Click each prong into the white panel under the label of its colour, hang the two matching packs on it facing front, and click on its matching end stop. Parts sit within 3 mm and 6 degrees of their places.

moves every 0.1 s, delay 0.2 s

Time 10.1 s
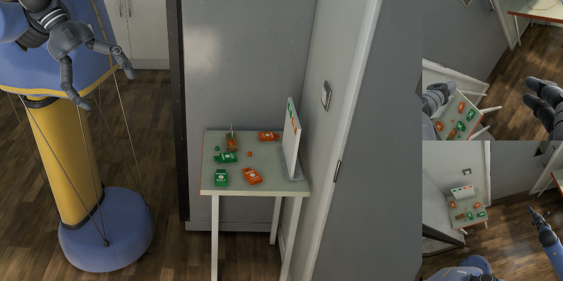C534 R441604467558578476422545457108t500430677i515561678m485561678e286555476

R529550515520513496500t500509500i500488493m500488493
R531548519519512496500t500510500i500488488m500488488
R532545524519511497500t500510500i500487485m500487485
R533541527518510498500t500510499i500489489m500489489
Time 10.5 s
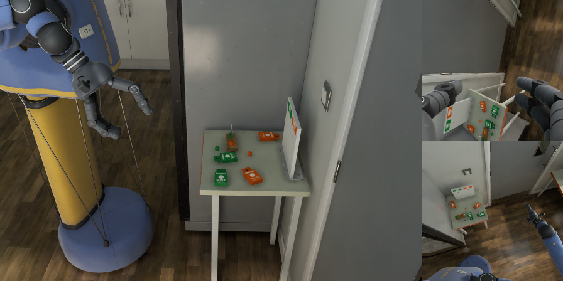C534 R452628470560579489420559492083t500441677i515546676m485546676e295573466

R533538531516509499500t500512491i500490494m500490494
R532534533514508500500t500512486i500492498m500492498
R530529534513507501500t500511484
R529526534512506501500t500510489
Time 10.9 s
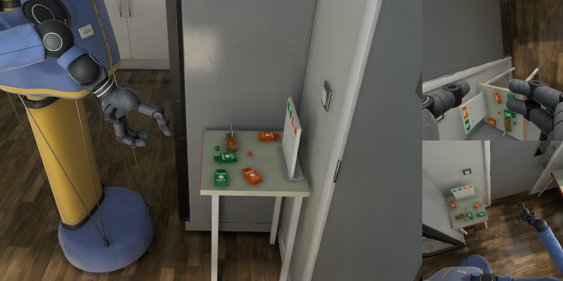C534 R467647480561579501423560521055t500454675i515531661m485531661e310595458

R529525536511506501500t500508495e542550498
R530526541512506502500t500507499e545548501
R532526546512506503500t500500502i500499499m500499499e550549504
R532524548511506503500t500504500i500492497m500492497
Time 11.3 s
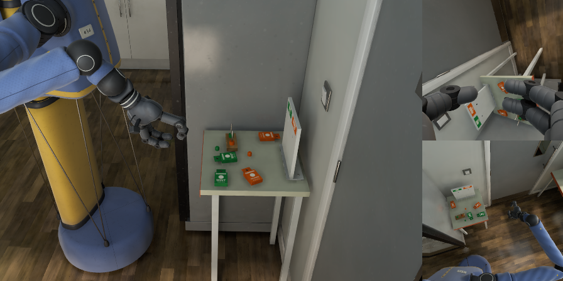C534 R480660495561579511425553539035t500468658i515526660m485526660e329621455

R530522550511506503500t500503500i500501500m500501500
R527519550510505504500t500503499i500502501m500502501
R525518550509504504500e542519509
R524516549508504504500e539512508
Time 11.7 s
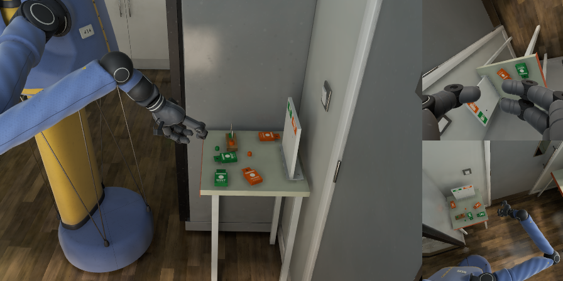C534 R493671515558579520427541554027t500472659i515522659m485522659e352641458

R522515550507504504500
R520515552507504504500
R520513554507504504500e540507512
R518513555506504505500e539497509
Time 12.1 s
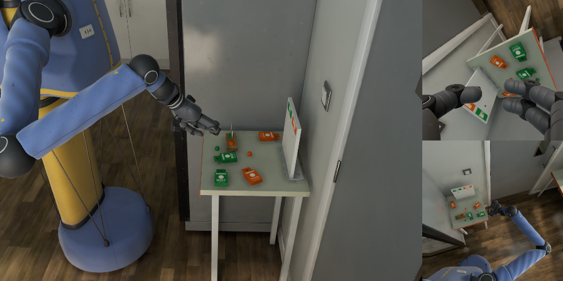C534 R504679536554580526428528563030t500473659i515525660m485525660e373650463

R515512553505504505500e541503514
R513513555504504505500e543511520
R513512556504504505500e542501517
R511512557503504505500e544500520
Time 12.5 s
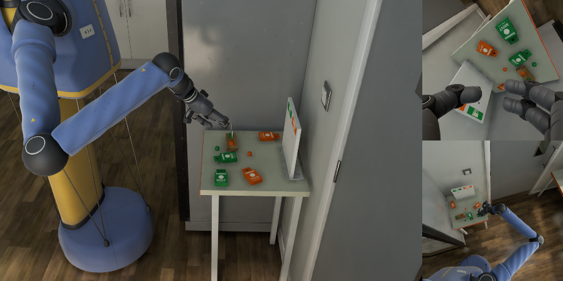C534 R512686559550581530430517570030t500473659i515525660m485525660e392652469

R508513557502504505500e544504524
R506513558502505505500e545496524
R505513556501505505500e544495526
R503515555500505504500e544502532
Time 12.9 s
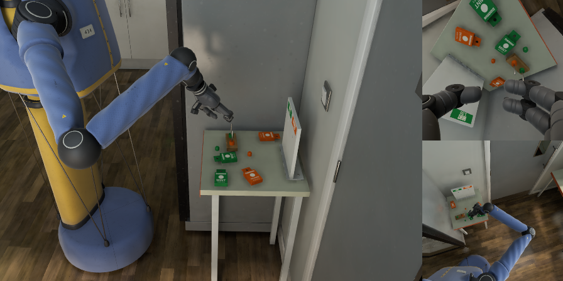C534 R517692583546583531434508575030t500473659i515525660m485525660e412654479

R500516554498506504500e545495532
R498517552497507504500e547482531
R498517548496507503500e547467529
R496519543495508502500e547460530
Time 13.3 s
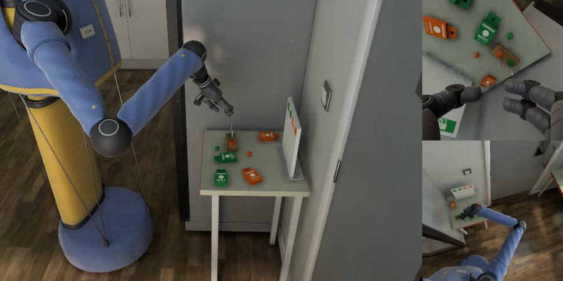C534 R518700607542586528440504580030t500473659i515526660m485525660e433652493

R496518535494509500500e545456532
R497517526494509499500e538462531
R498515517494508498500e531468530
R499511510495506498500e523474526
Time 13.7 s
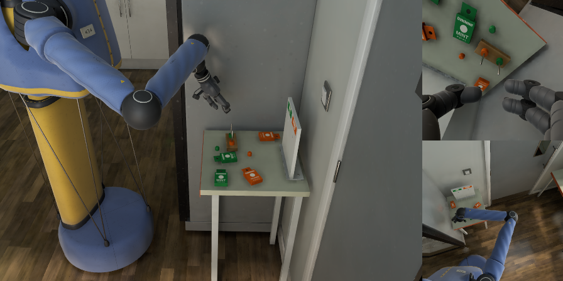C534 R517708625543589516450509586030t500473659i515526660m485526660e454636507

R500505505497504499500e513484515
Re503496504
hold
hold
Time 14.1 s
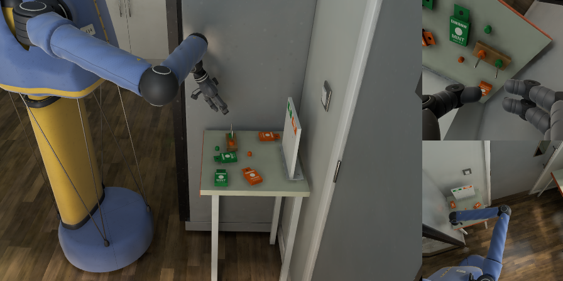C534 R517713629547588506459516590030t500473659i515526660m485526660e464624518

hold
hold
R499498503
R498498503
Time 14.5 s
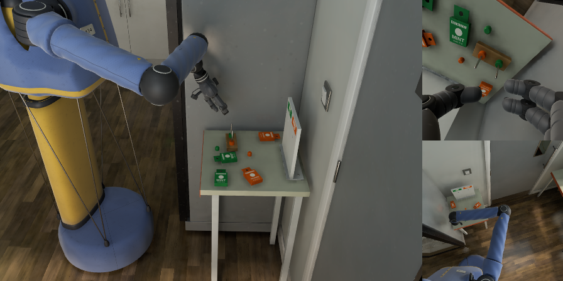C534 R517713629547588506459516590030t500473659i515526660m485526660e464624518

hold
hold
hold
R506504503497494507500e506482506
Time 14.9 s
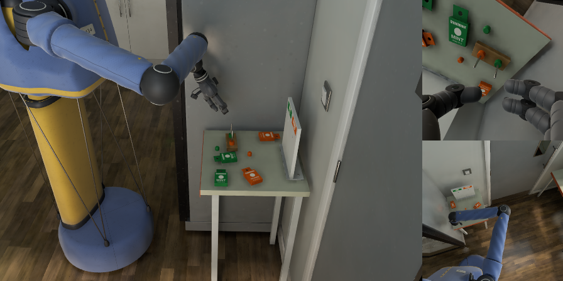C534 R517713630547588506459516590030t500473659i515526660m485526660e465624519

R514510505494488514500e515461517
R520514506493485519500e520454527
R521518506493484521500e521464534
R521521505495483522500e521482537
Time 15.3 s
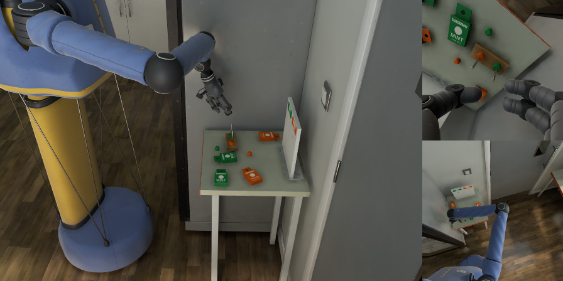C534 R520717631534594505447515584030t500473659i515526660m485526660e468616523

R519524505497484521500e520491541
R514527503498488516500e516496538
R508530503499493509500e511507528
R503531502500497504500e505516515
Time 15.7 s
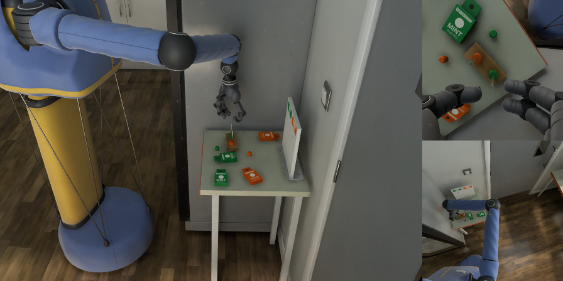C534 R529727632503600503427500568030t500473659i515526660m485526660e477605539

R499532501
R499530500500500500500
R500527501500500500500
R499521502
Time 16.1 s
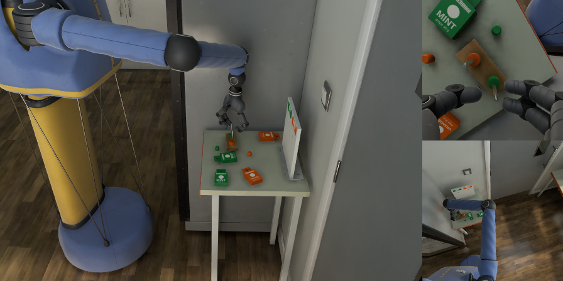C534 R530741633496600502424496564030t500473659i515526660m485526660e480610547

R499513502
R499506501
R499501501
R499499501501500500500
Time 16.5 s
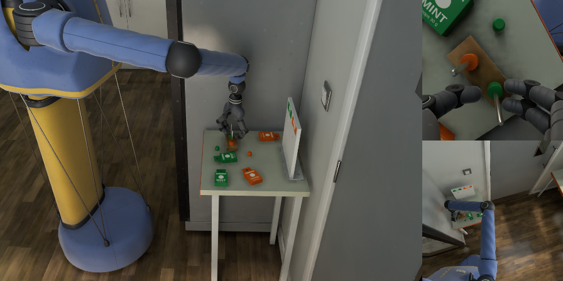C534 R530750633496600502424495564030t500473659i515526660m485526660e480617549

hold
hold
hold
R500501501
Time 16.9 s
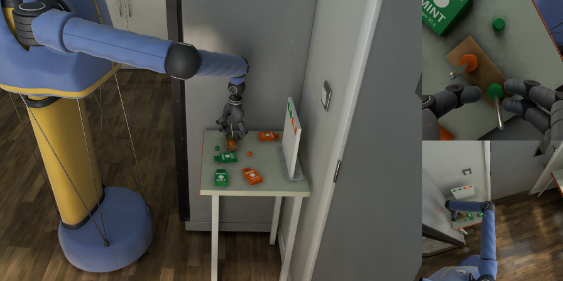C534 R530750633496600503424495564030t500473659i515526660m485526660e479617548

R500503501
R499504501
R499504501
R499505501
R500505501
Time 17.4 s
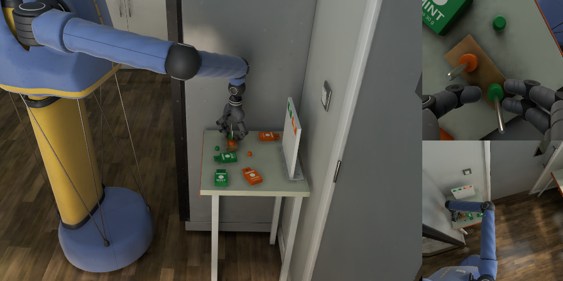C534 R530751633496600503424495564030t500473659i515526660m485526660e480618548

R499498501
Rt500499502
hold
hold
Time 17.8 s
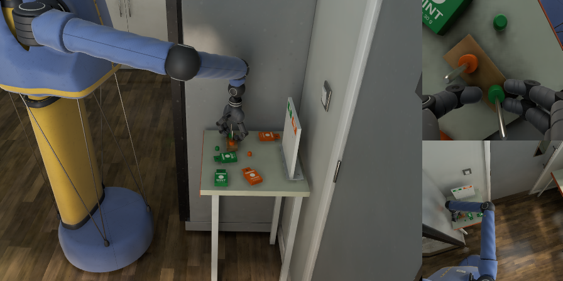C534 R530752633496600503424495564030t500473658i515526660m485526660e479619548

hold
hold
R499497502
R499495503t500504500i500496500m500496500
R499495502t500505500i500495500m500495500
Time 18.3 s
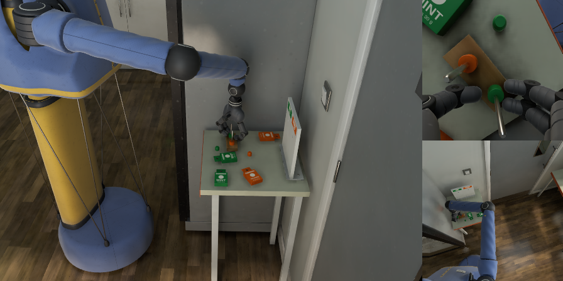C534 R530752633496600503424495564030t500473659i515526660m485526660e479619548

Rt500505500i500495500m500495500
Rt500503500i500495500m500495500
Rt500503500i500495500m500495500
Ri500495500m500495500
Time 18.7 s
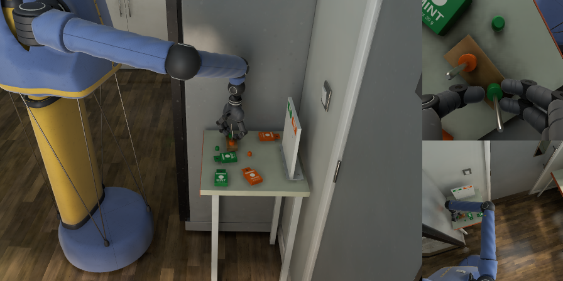C534 R530751633496600503424495564021t500478659i515521660m485521660e479618548

Rt500503500i500495500m500495500
Rt500499500i500498500m500499500
Rt500503498i500497498m500497498
Rt500508495i500494496m500494496
Rt500512493i500491495m500491495
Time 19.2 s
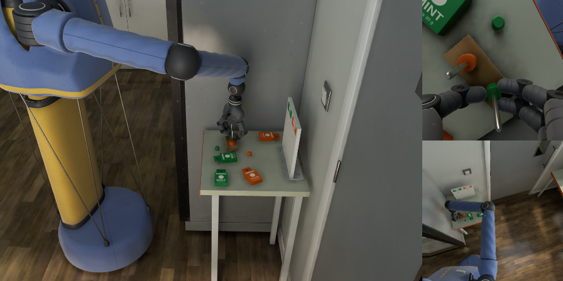C534 R530751633496600503424495564014t500480659i515516661m485516661e479618548

hold
Rt500511495i500490496m500489495
hold
hold
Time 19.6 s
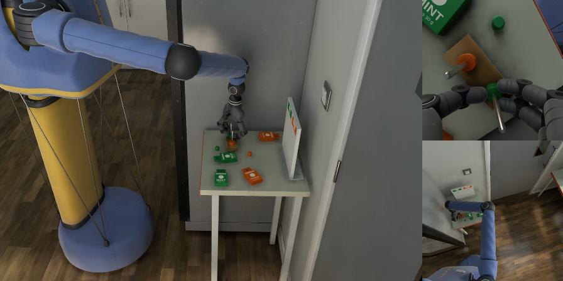C534 R530751633496600503424495564013t500481658i515515660m485516660e479618548

Ri500490495
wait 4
R500492501
R500484500
R500478500500500499500
R499477500500501498500
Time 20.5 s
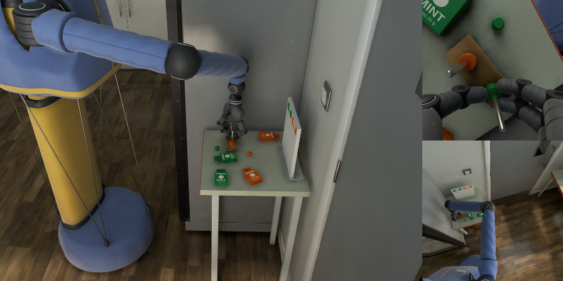C534 R530749633496600503424495564012t500481658i515515660m485516661e479618548

R502474497500504493500
R506472493500507487500
R509471490501510482500
R511472488503513478500e484489463
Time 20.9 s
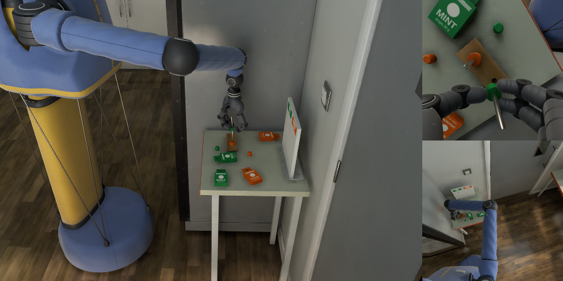C534 R531738632504600504426500567012t500481658i515515660m485516661e478612543

R512474487504513475500e483492463
R512476487505513475500
R512479487507512475500
R513480487508511475500
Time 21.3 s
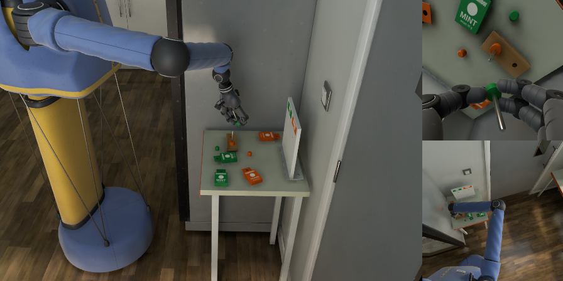C534 R537727626537593504443519580012t500481658i515515660m485516661e472606529

R513482487509510474500e476517464
R512483488509509475500
R510485490509507479500e472528466
R508488493507505483500e474530469
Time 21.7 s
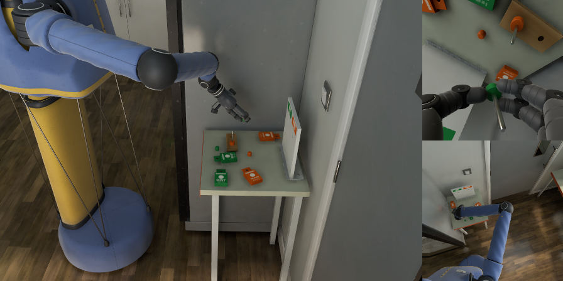C534 R544718620568573506465525590012t500481658i515515660m485516661e464610516

R507490494506504484500e480518476
R507491495506503485500e489501487
R506492495506502487500e498486495
R506492495506502487500e507480505
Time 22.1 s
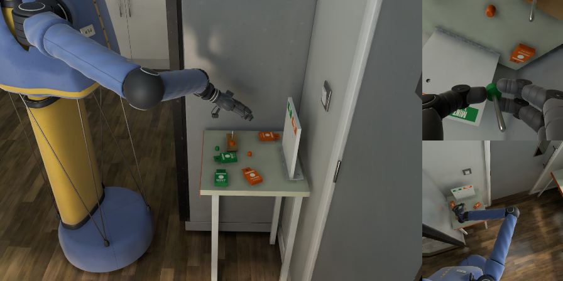C534 R548713616584554506479522595012t500481658i515515660m485516661e455620504

R507491495506502487500e512478513
R507492494506502488500
R507491494506501488500e517489520
R506493495506501487500e514508519
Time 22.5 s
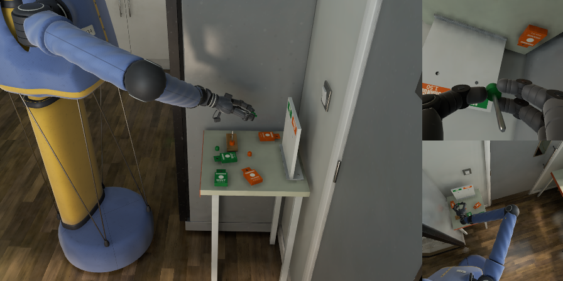C534 R551709613592539507486516598012t500481658i515515660m485516661e456614505

R507491495506501487500e509521514
R507492496505501487500e504533510
R509490495507501485500e499545507
R511489494509501481500e490563502
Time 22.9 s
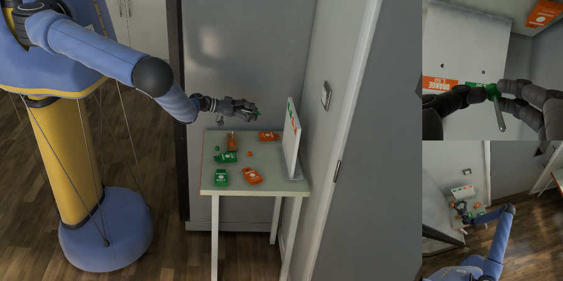C534 R554705610597522508490509599012t500481658i515515660m485516661e461614511

R509489493508501483500e486558499
R504495496504501490500e491535500
hold
Rt500510495i500490494m500489493
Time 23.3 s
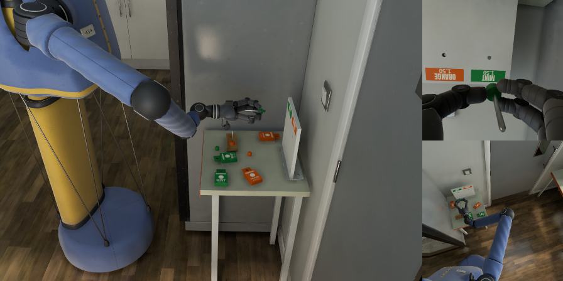C534 R558701606600502508492500600012t500481658i515515660m485516661e458633512

R499499503
hold
R501500501
R512507501499500499500e492516496
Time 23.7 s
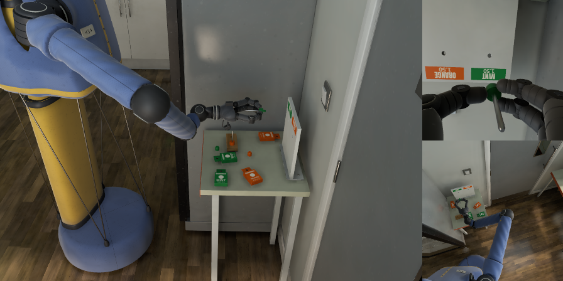C534 R558701607600500508492500600012t500481658i515515660m485516660e457637512

R524515501e486530495
R530521500e483537496
R532520500e485535499
R531518500e492524504
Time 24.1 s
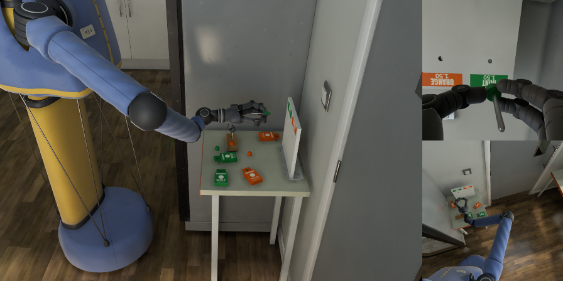C534 R565705607600499507493500600012t500481658i515515660m485516660e455643512

R528513500e501511508
R525507500e504502507
R520502501e504499505
R514499501
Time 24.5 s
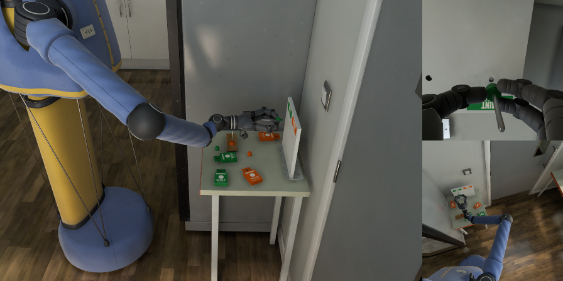C534 R578712606600498507493500600012t500481658i515515660m485516660e452654514

R509499500
hold
hold
hold
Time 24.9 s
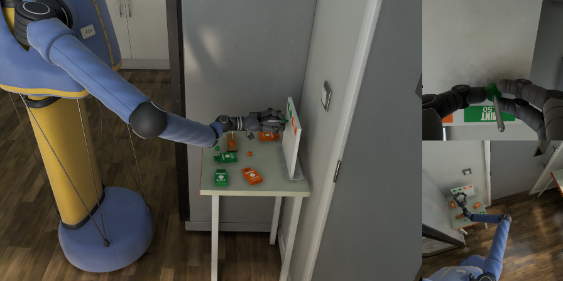C534 R584713606600499508492500600012t500481658i515515660m485516660e454654516

R504498500t500517492i500485491m500483490
R508498500t500523486i500480487m500478486
R509498500i500479487
R508499500t500524485i500478486m500476484
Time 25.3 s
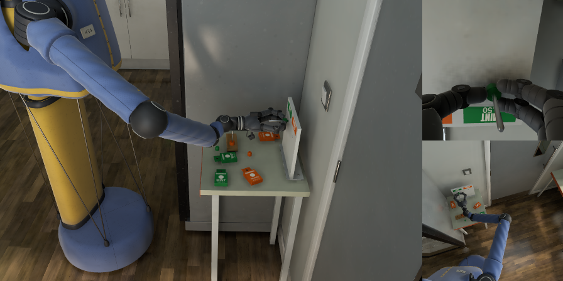C534 R585713606600499508492500600012t500481658i515515660m485516660e454654517

R510499500
R512499500
R512499500t500525483i500478487m500477486e504496503
hold
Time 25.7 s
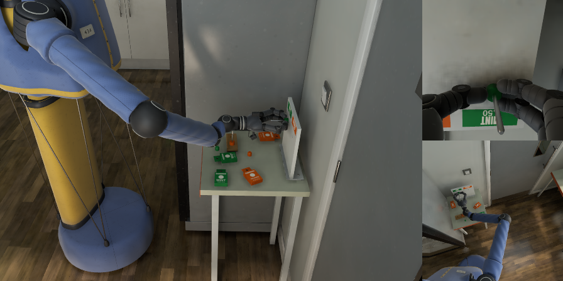C534 R587712606600499508492500600012t500481658i515515660m485517660e454654517

hold
hold
R507499500
R502499500
R498499500
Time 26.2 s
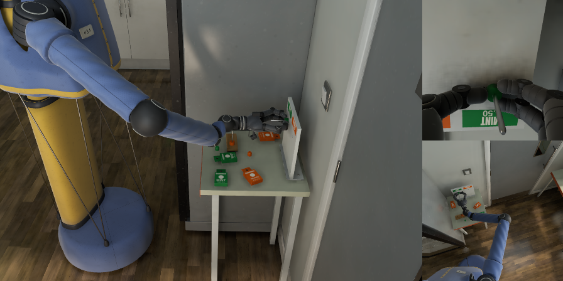C534 R587712606600499508492500600012t500482657i515516660m485517660e455654518

R494499501
R494499501
hold
hold
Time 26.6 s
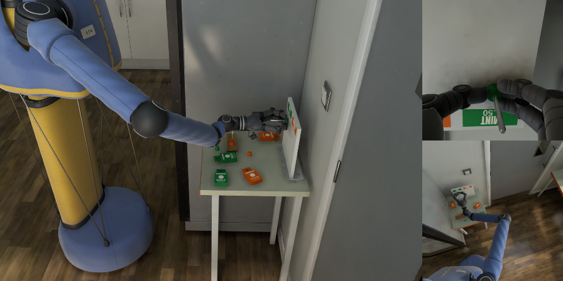C534 R586712606600499508492500600012t500482658i515515661m485517661e454654517

R498497501
hold
hold
hold
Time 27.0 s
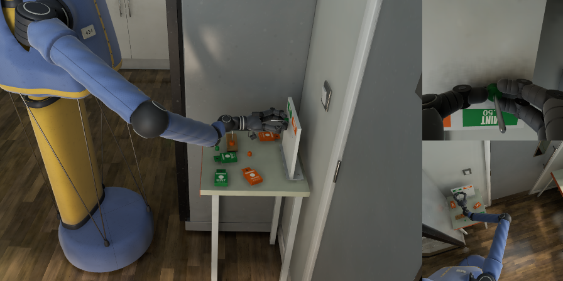C534 R586712606600499508492500600012t500482658i515516661m485517661e454654517

Rt500515491i500486492m500485492
Rt500503499i500497499m500497499
Rt500499500i500501500m500501500
Rt500497500i500503500m500503500
Rt500496500i500504500m500504500
Rt500494499i500506499m500506499
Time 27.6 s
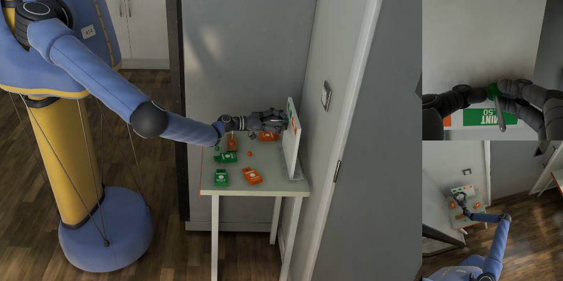C534 R586712606600499508492501600014t500481659i515517662m485518662e454654517

Rt500493500i500509499m500507499
Ri500508499
Ri500504499m500503499
Ri500500499
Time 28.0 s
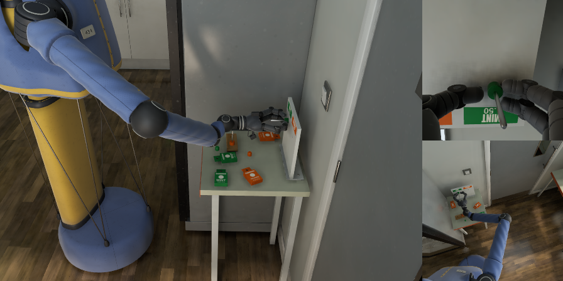C534 R586712606600499508492500600027t500475658i515524661m485524661e454654516

R499499502i500499500
Ri500499500
hold
Rm500499500
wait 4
R499498502
hold
hold
hold
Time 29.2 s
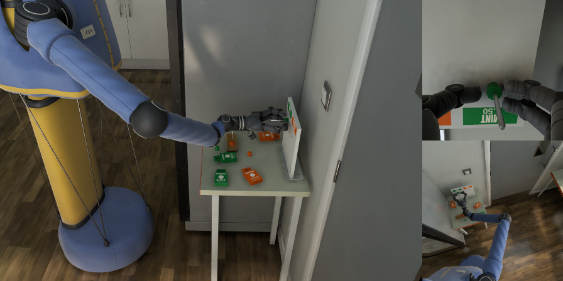C534 R586712606600499508492500600031t500473659i515526660m485525660e454654517

R479499502500500502500
R458499502500501504500e488497482
R446498502500501505500e485497479
R445498504500501507500e485497480
R444501506499502511500e485494479
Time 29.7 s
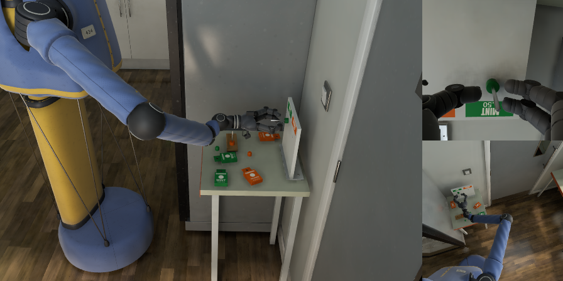C534 R577712606600502507493500600031t500473659i515526660m485525660e451653513

R448502507497502515500e487487479
R460503508497501516500e493476481
R474503507497500515500e494477483
R480504507497499515500e488485481
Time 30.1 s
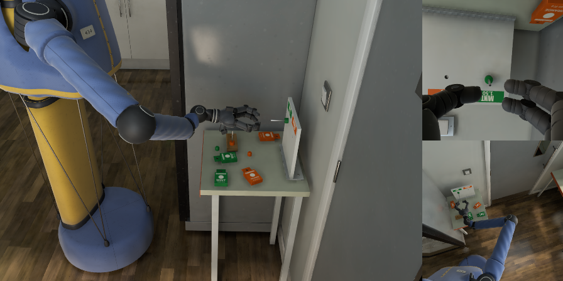C534 R554714608598518505495501600031t500473659i515526660m485525660e446650504

R481503506498499514500e482494479
R484502506498499513500e481501482
R488502505498499511500e482509487
R490502505498499511500e481518490
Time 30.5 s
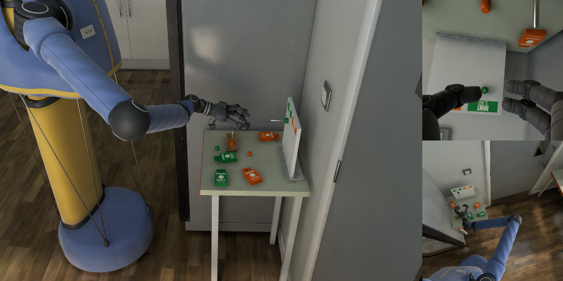C534 R545716610593538504494503600031t500473659i515526660m485525660e442643497

R491503505498499511500e480528494
R491502504498499511500e482534499
R491503504498498510500e486534505
R491504504497498510500
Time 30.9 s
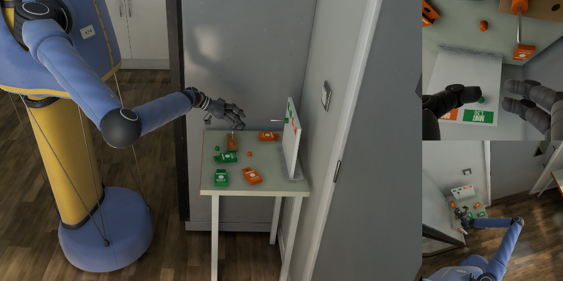C534 R540718612586551503493505600031t500473659i515526660m485525660e436649494

R492504505497499511500
R493503505498499511500e510515519
R493504505498499511500e518500518
R492504505497498513500e527487520
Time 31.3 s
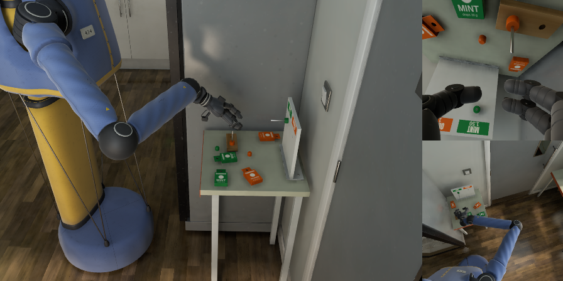C534 R537720613577563504490507599031t500473659i515526660m485525660e433662498

R487507508496497519500e541469524
R485509509495496524500e549451527
R484509509495496526500e547444526
R485507508496496524500e538448522
